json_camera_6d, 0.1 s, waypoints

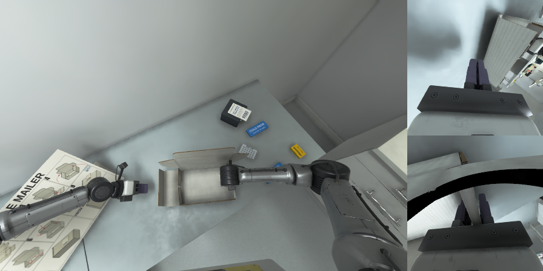R 135 222 733, 20 38 90, 97 -17 -15, 19. L -266 239 667, 64 26 73, 76 -33 -56, 2. Base. Head -6 66. Camera 789, 0 -41 -91
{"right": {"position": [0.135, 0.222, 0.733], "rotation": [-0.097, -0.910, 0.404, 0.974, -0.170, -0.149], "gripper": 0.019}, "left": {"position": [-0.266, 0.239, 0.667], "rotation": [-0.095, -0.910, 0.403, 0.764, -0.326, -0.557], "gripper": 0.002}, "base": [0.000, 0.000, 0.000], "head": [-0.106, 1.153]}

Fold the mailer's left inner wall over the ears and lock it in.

{"right": {"position": [0.136, 0.223, 0.735], "rotation": [-0.098, -0.910, 0.404, 0.966, -0.184, -0.182], "gripper": 0.012}, "left": {"position": [-0.266, 0.238, 0.667], "rotation": [-0.093, -0.911, 0.402, 0.767, -0.323, -0.554], "gripper": 0.006}, "base": [0.000, 0.000, 0.001], "head": [-0.104, 1.152]}
